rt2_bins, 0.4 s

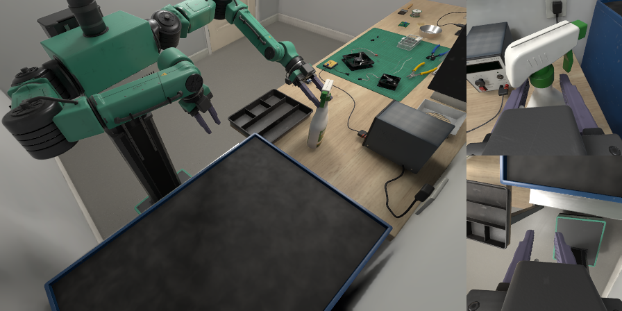R 358 99 242, 5 26 -96, -5 -96 -26, 30. L 536 452 198, 88 -17 -44, -19 -98 0, 45. Camera 812 -232 752, -48 43 -76, 73 68 -9

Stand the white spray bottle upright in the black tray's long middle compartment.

0 128 128 128 128 128 128 161 131 128 127 128 128 128 112
